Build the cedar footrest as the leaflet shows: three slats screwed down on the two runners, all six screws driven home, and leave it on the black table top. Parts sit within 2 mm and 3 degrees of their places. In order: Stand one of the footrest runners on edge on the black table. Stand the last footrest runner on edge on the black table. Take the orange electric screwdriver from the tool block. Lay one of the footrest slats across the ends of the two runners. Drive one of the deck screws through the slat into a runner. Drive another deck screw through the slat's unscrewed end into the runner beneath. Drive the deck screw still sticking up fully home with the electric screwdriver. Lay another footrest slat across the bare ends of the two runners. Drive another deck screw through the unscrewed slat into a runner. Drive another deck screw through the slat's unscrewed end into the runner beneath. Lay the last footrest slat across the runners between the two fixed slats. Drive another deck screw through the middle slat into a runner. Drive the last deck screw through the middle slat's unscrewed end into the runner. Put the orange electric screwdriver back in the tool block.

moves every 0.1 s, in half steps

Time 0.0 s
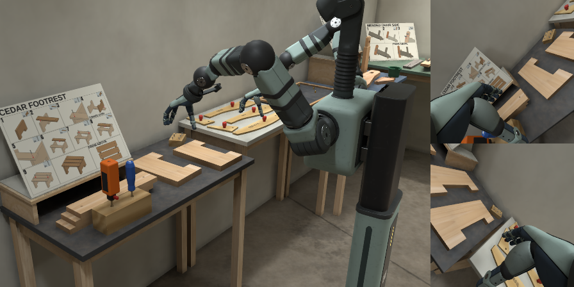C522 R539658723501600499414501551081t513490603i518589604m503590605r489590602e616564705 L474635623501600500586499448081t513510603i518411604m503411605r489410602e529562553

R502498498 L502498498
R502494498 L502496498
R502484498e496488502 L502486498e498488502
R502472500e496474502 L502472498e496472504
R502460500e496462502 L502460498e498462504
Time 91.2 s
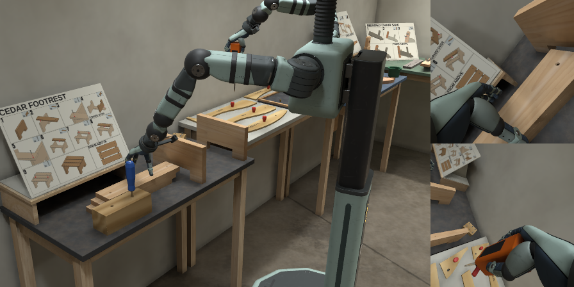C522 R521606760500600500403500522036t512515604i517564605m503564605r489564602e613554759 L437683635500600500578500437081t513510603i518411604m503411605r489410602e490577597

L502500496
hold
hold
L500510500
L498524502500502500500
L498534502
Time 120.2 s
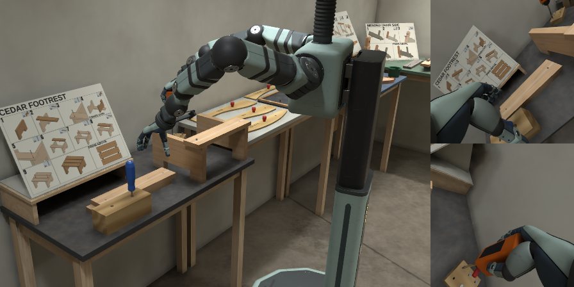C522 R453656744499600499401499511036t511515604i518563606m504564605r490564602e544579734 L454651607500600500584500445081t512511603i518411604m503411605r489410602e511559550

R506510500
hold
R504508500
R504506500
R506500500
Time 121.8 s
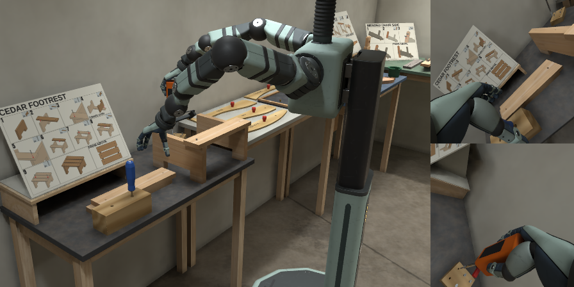C522 R453645744500600499401500511036t511515604i518563606m504564605r490564602e546572735 L454651607500600500584500445081t512511603i518411604m503411605r489410602e511559550

hold
R520480495500494500500
R537462485500488500500
R557440478500482502500
R573426471500474500500
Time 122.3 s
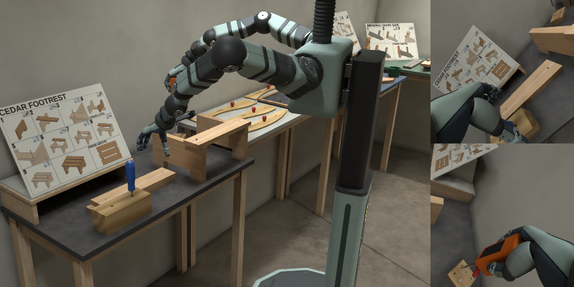C522 R460638741499600499400499503036t511515604i518563606m504564605r490564602e553564740 L454652607500600500584500445081t512511603i518411604m503411605r489410602e511559550

R579420469500472500500
R577422467500472500500
R577422467500472498500
R577422469500472498500e567462520
R579428467500472500500t501535487r499494499e567470520
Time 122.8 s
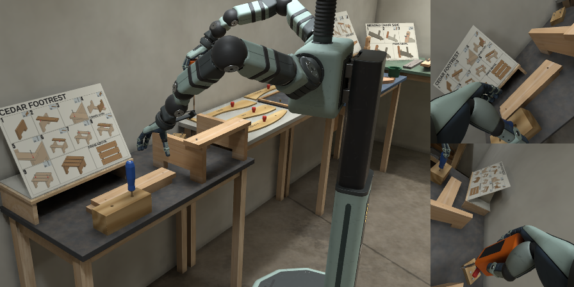C522 R481617732499600500403499477036t511515604i518563606m504564605r490564602e573548748 L454651607500600500584500445081t512511603i518411604m503411605r489410602e511559550

R581438467498472500500
R589460463498470498500
R595484459500470498500
R600502457500472498500
R602512458500472498500
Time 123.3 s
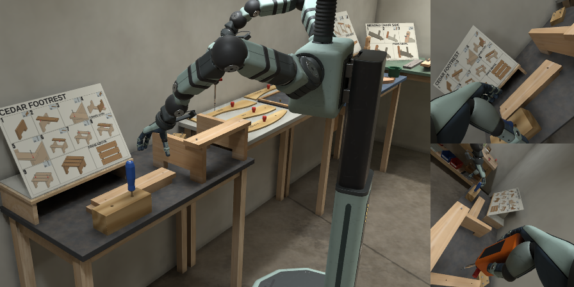C522 R505609722500600499412499452036t510515604i518563606m503564605r489564602e592545753 L454651607500600500584500445081t512511603i518411604m503411605r489410602e511559550

R602516458500472500500
R597516459500474500500
R577512467500480498500
R553506478500486498500e526520511
R526502489
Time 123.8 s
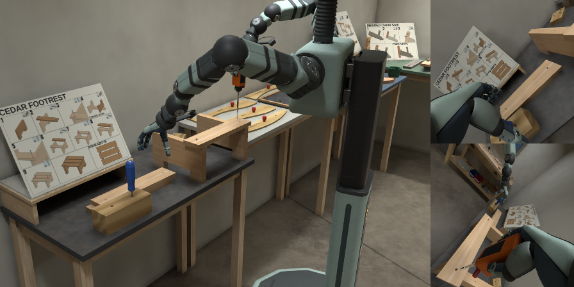C522 R527613712500600499424499435036t510515604i518563606m503564605r489564602e607550758 L454651607500600500584500445081t512511603i518411604m503411605r489410602e511559550

R508500496500498500500
hold
hold
hold
hold
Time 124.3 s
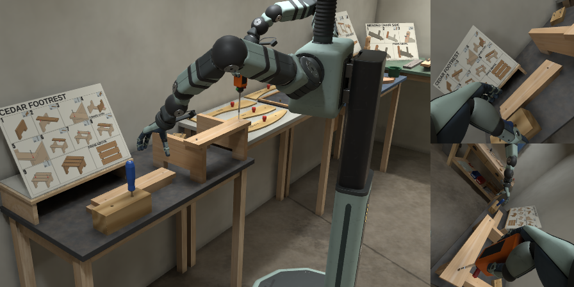C522 R528613712500600499425499434036t510515604i518563606m503564605r489564602e608551759 L454651607500600500584500445081t512511603i518411604m503411605r489410602e511559550

R502496498
hold
hold
hold
R504500502
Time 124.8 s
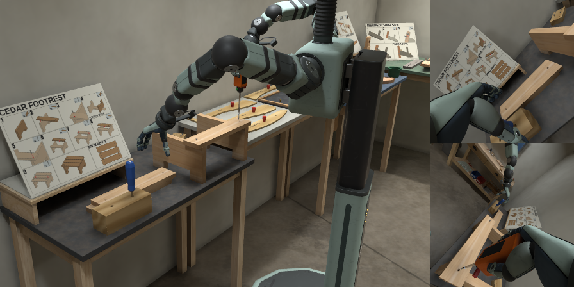C522 R527613712500600499425499434036t510515604i518563606m503564605r489564602e607551759 L454651607500600500584500445081t512511603i518411604m503411605r489410602e511559550

R506504502
R506510502
R506514502
R504516502
R504518500
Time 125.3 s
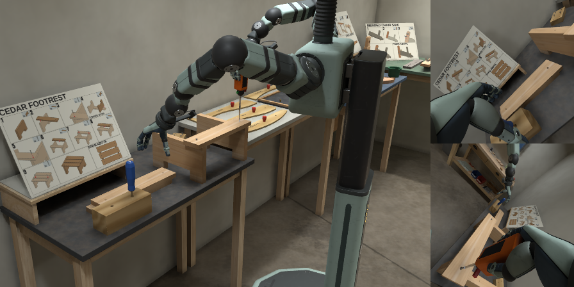C522 R528617713500600499425499434036t510515604i518563606m503564605r489564602e607553759 L454651607500600500584500445081t512511603i518411604m503411605r489410602e511559550

R504516500
R502512500
R502510500
R504510502
R504510502
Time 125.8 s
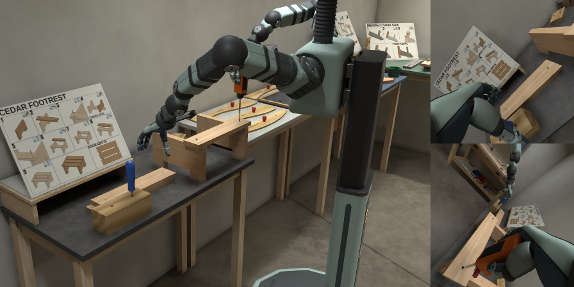C522 R528620713499600499425499434036t510515604i518563605m503564605r489564602e607554760 L454651607500600500584500445081t512511603i518411604m503411605r489410602e511559550

R504512502t503536487r501494499
hold
R504514504
R504516504
R504516504
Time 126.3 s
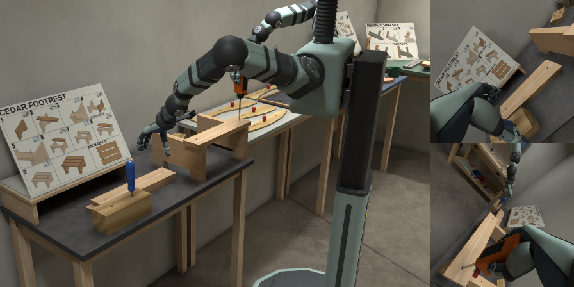C522 R528621713499600499425498433036t510515604i518563605m504564605r489565602e607554760 L454651607500600500584500445081t512511603i518411604m503411605r489410602e511559551

R504516504
R504518504
R504518504
R504518504
R504520504
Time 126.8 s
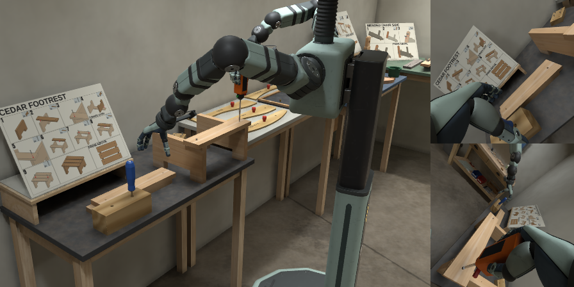C522 R528621712499600499425499433036t510515604i518563605m504564605r490565602e606554760 L454651607500600500584500445081t512511603i518411604m503411605r489410602e511559551

hold
Rt506537487r500494499
hold
hold
R506518504
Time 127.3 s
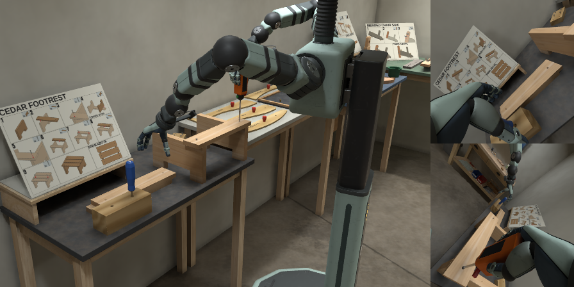C522 R528621713499600499425499433036t511515604i518563605m504564605r490565602e606554760 L454651607500600500584500445081t512511603i518411604m503411605r489410602e511559551

hold
hold
hold
hold
R506518504
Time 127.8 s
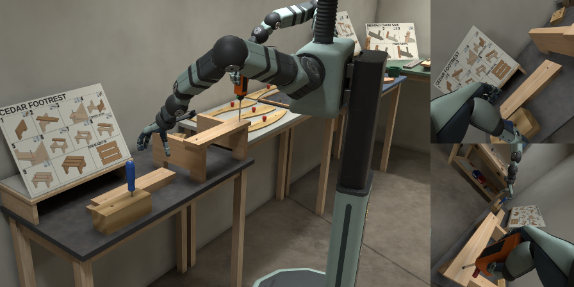C522 R528622713499600499426499433036t511515604i518563605m504564605r490565602e606554760 L454651607500600500584500445081t512511603i518411604m503411605r489410602e511559551

R506520504
R508520504
R508522506
R506522506
hold
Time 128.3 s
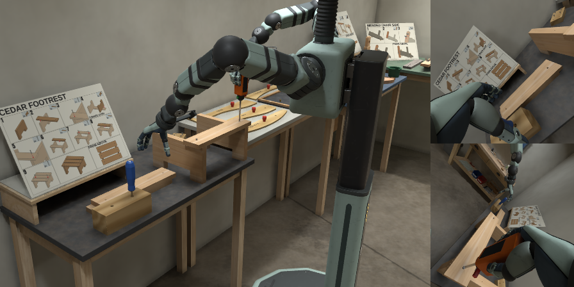C522 R528622713499600499426498433036t511515604i519563605m504564605r490565602e606555760 L454651607500600500584500445081t512511603i518411604m503411605r489410602e511559551

R506522506
R506524506
hold
hold
R506524504
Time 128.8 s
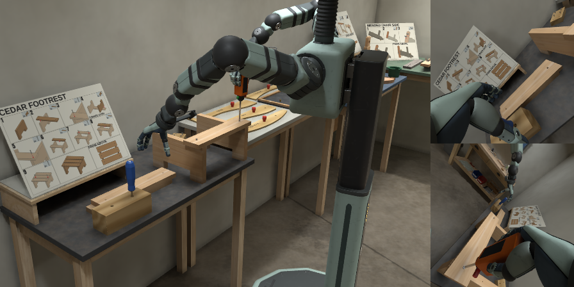C522 R528623713499600499426498433036t511515604i519563605m504564605r490565602e606555761 L454651607500600500584500445081t512511603i518411604m503411605r489410602e511559551

hold
R506524506
hold
R506524506
hold
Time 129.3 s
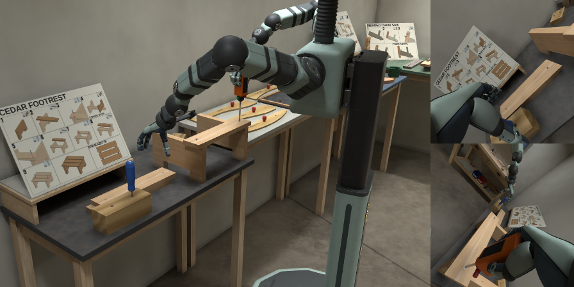C522 R528623713499600499426498433036t510515604i519563605m504564605r490565602e606555761 L454651607500600500584500445081t512511603i518411604m503411605r489410602e511559551

R506524506
hold
R506524506
hold
R506524506
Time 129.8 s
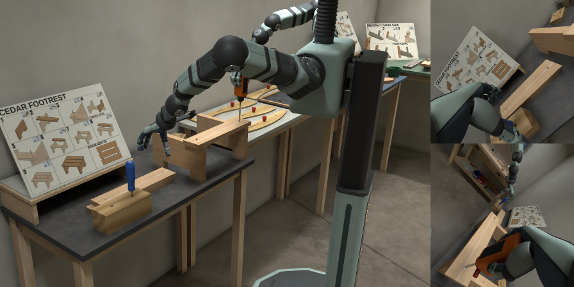C522 R528623713499600499426498433036t510515604i519563605m504564605r490565602e606555761 L454651607500600500584500445081t512511603i518411604m503411605r489410602e511559551

hold
R506524506
hold
R506524506
hold
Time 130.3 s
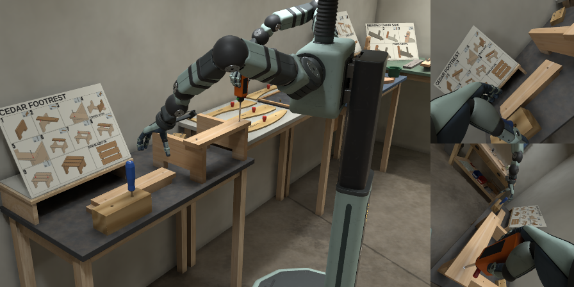C522 R528624713499600499426498433036t510515604i519563605m504564605r490565602e606556761 L454651607500600500584500445081t512511603i518411604m503411605r489410602e511559551

R506524506
hold
R506524506
R506524506t507537486i498479494r500494499
hold
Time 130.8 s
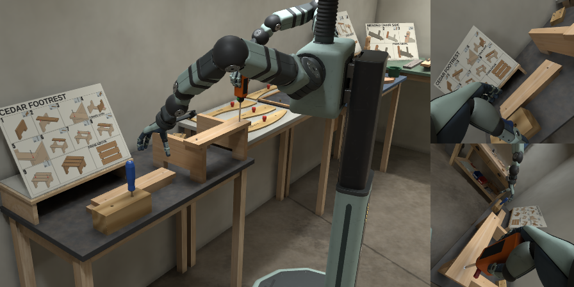C522 R529624712499600498426498432036t509515604i518563605m504564605r490566602e606556761 L454651607500600500584500445081t512511603i518411604m503411605r489410602e511559551

hold
Rt507538485i499478493m500488496r500494499
R504526506
Rt507539484
Rt508541483i498477493m499487496
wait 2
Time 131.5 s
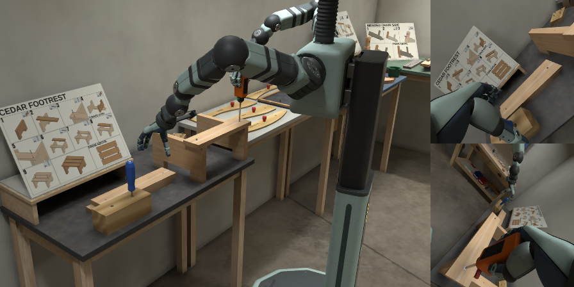C522 R529624712499600498427498432035t508515604i519562605m504564605r490567602e605555761 L455651607500600500584500445081t512511603i518411604m503411605r489410602e511559551

R504526510
hold
hold
R504528508
hold
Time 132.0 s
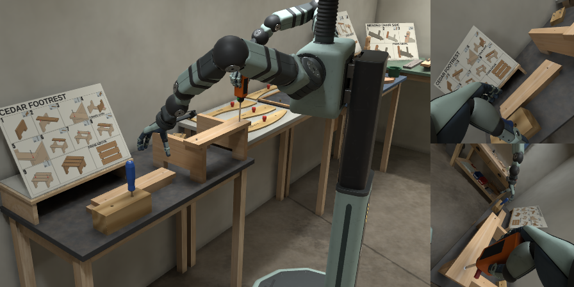C522 R529624712499600498427498432035t508515604i519562605m504564605r490567602e605556761 L455651607500600500584500445081t512511603i518411604m503411605r489410602e511559551

hold
hold
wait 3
R504528510
R502530510
R502530512
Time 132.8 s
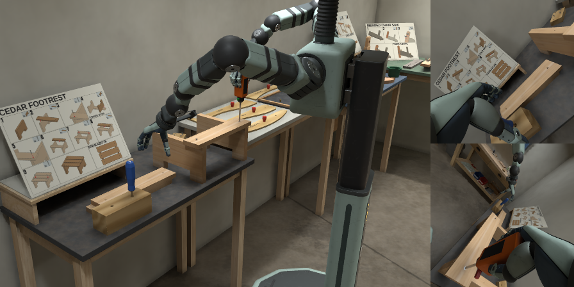C522 R529624712499600498427498432035t508515604i519562605m504564605r490567602e605555761 L455651607500600500584501445081t512511603i518411604m503411605r489410602e511559551

R502530512
hold
hold
R502528510
R502522508
R502514508
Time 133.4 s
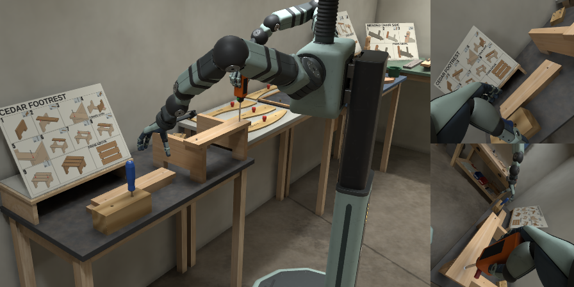C522 R528624712500600498427499432035t508515604i519562605m504564605r490567602e605555761 L455651607500600500584500445081t512511603i518411604m503411605r489410602e511559551

R502506506
R502496502
R504488500
R502472498
R498460496
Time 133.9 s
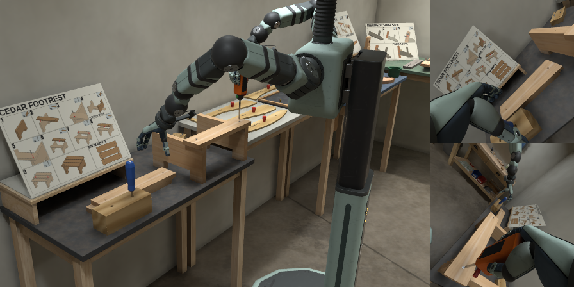C522 R528620713500600498425499434036t510515604i518563605m503564605r489566602e606554760 L454651607500600500584500445081t512511603i518411604m503411605r489410602e511559550

R496464496
R496472498t505541483i499476492
R498484500
hold
Rt504540483
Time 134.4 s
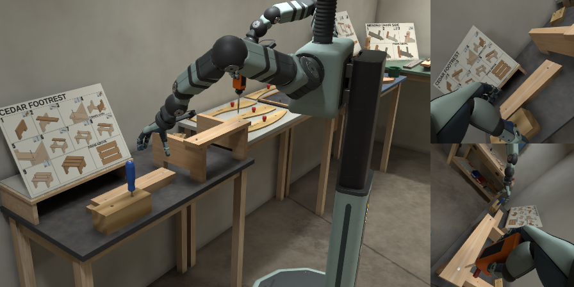C522 R527616713500600499425499434036t510515604i519563605m503564605r489566602e606551759 L454651607500600500584500445081t512511603i518411604m503411605r489410602e511559550

hold
R502498496
R491498482500504500500t504539484
R475498465500508500500
R456498440500512500500
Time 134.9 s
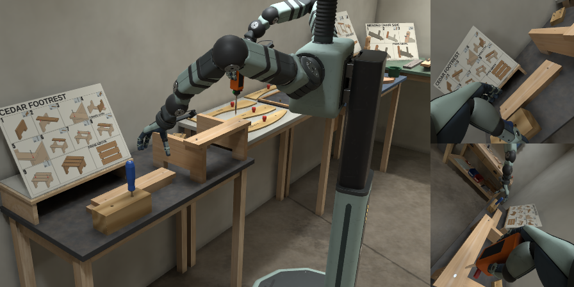C522 R523616707500600499422499437036t509515604i519562605m503564605r489566602e602548757 L454651607500600500584500445081t512511603i518411604m503411605r489410602e511559550

R441496422500516500500
R437496414498518500500e404464451
R439496412498520502500i498477493
R441496414498520502500
R441496416498520502500
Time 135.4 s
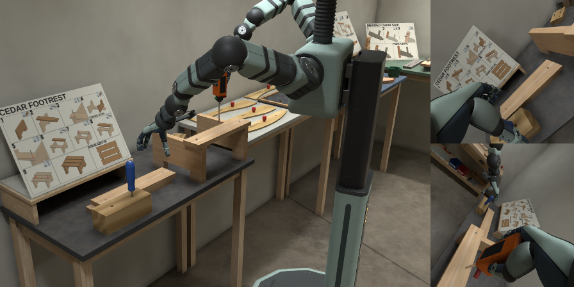C522 R505616684501600498412499452036t509515604i519562605m503564605r489566602e577538742 L454651607500600500584500445081t512511603i518411604m503411605r489410602e511559550

R441502416498518502500
R441508418500518502500
R441514420500520502500e421508417
R445516424498518502500e431518422
R458514443498514500500t503539485
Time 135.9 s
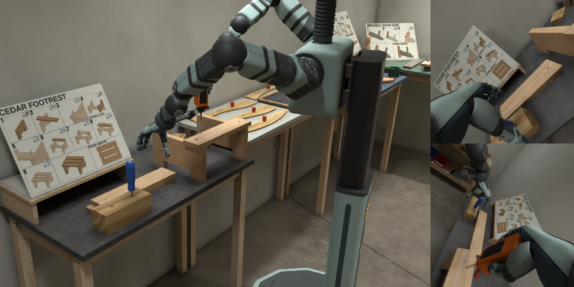C522 R488620662500600497405499467036t509515604i519562605m503564605r489566602e556537719 L454652607500600500584500445081t512511603i518411604m503411605r489410602e511559550

R475508465500510500500
R491502484
hold
R504496504500500502500
Rt504538486i498478493m501488497
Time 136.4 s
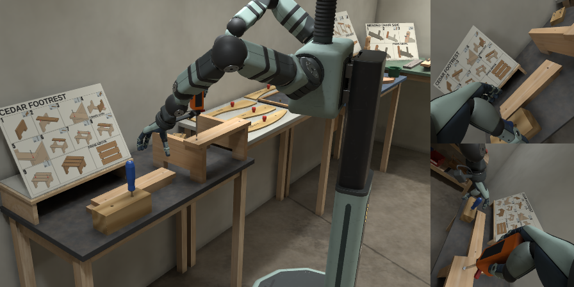C522 R486621658500600497404499470036t508515604i519562605m503564605r489566602e552539713 L454651607500600500584500445081t512511603i518411604m503411605r489410602e511559550

hold
R502502500
R502506500
R502506500
R502504502
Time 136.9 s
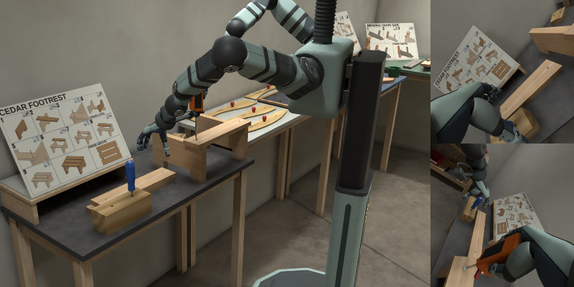C522 R485622658500600497404499470036t508515604i518562605m504564605r489566602e551539712 L454651607500600500584500445081t512511603i518411604m503411605r489410602e511559550

R504504502
hold
R504506502
R502510502
R504512502
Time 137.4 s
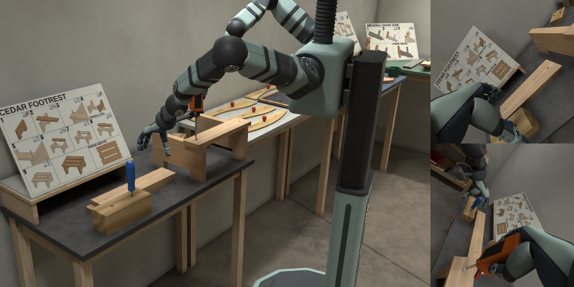C522 R485623658499600497404498470036t508515604i518562605m504564605r489566602e551540712 L454651607500600500584500445081t512511603i518411604m503411605r489410602e511559550

R504514502
R504518502
R504522504
R506528506
R506532506t508539485
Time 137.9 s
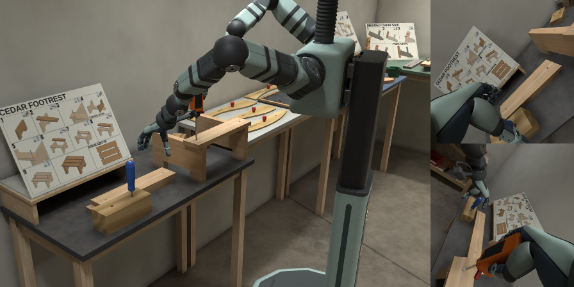C522 R485623658499600497404498471036t508515604i518562605m504564605r489566602e551540712 L455651607500600500584500445081t512511603i518411604m503411605r489410602e511559551

R506534506
R504536508t508540484
R504536506t508541483i499477493m499488496
hold
hold
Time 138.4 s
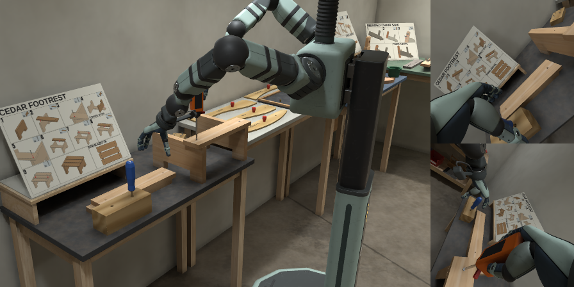C522 R485624658499600497404498471036t510515604i517562605m503564605r489565602e550540712 L455651607500600500584500445081t512511603i518411604m503411605r489410602e511559551

hold
R506532508
hold
hold
R504532508
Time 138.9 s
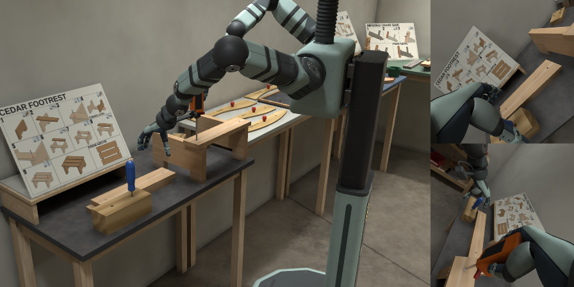C522 R485624658499600496405498469036t509515604i517562605m503564605r489565602e550541713 L455651607500600500584500445081t512511603i518411604m503411605r489410602e511559551

hold
hold
hold
hold
R506530506
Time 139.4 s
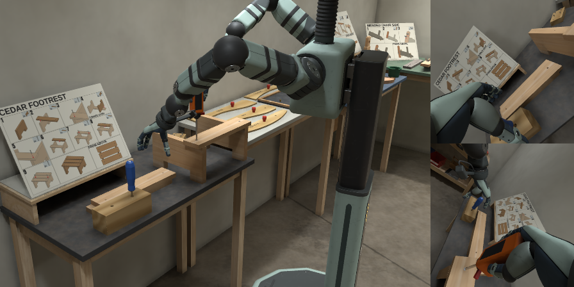C522 R485624658499600496405498469036t509515604i517562605m503564605r489565602e550541713 L454651607500600500584500445081t512511603i518411604m503411605r489410602e511559551

hold
hold
R504528508
hold
hold
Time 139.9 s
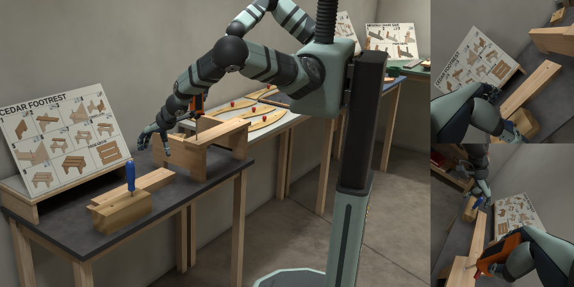C522 R485625658499600496405498469036t509515604i517562605m503564605r489566602e550541713 L454651607500600500584500445081t512511603i518411604m503411605r489410602e511559551

hold
R504528508
hold
hold
hold
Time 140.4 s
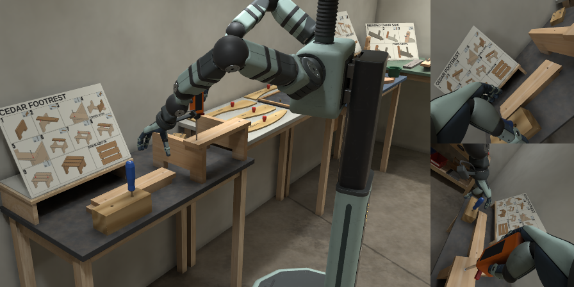C522 R485625658499600496405498468036t508515604i517562605m503564605r490566602e550541713 L455651607500600500584500445081t512511603i518411604m503411605r489410602e511559551

hold
hold
R504530508
hold
hold
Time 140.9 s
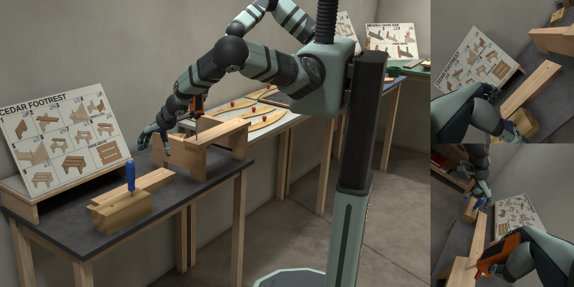C522 R485625658499600496405498468036t507515604i517562605m503564605r490566602e550541713 L455651607500600500584500445081t512511603i518411604m503411605r489410602e511559551

hold
hold
hold
R504530510
hold
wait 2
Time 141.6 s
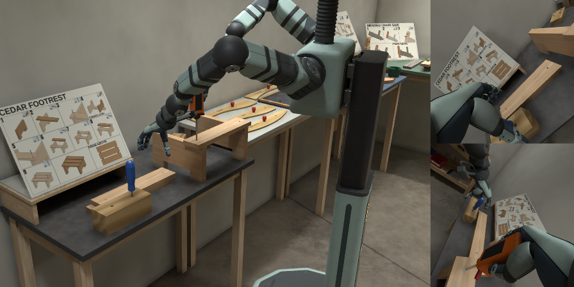C522 R485625658499600496405498468036t507515604i517562605m503564605r490566602e550541713 L455651607500600500584500445081t512511603i518411604m503411605r489410602e511559551

hold
R504526510
R504522510
R504514508
R504504506
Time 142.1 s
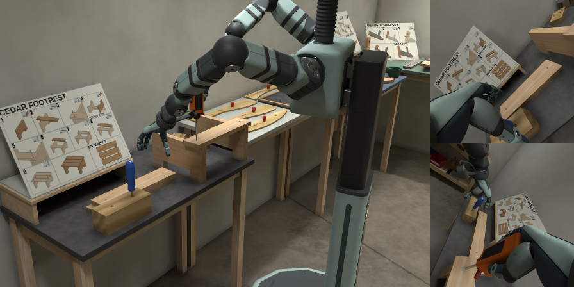C522 R485624658500600496405499469036t508515604i517562605m503564605r489566602e550541713 L454651607500600500584500445081t512511603i518411604m503411605r489410602e511559551

R504496502
R504486500
R502470500
R500458502
R498462502t505541483i500476492m501487497
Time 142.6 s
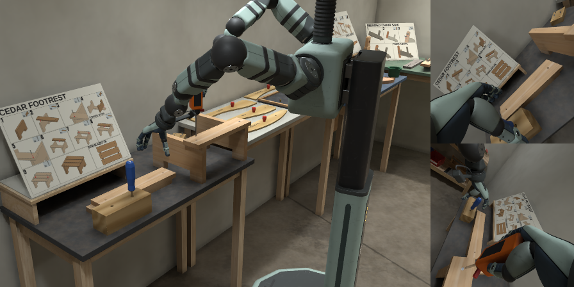C522 R485621658500600497405499470036t511515604i517563605m503564605r489565602e553538712 L454651607500600500584500445081t512511603i518411604m503411605r489410602e511559550

R498472504
R500484504
hold
hold
R504498500t504540484
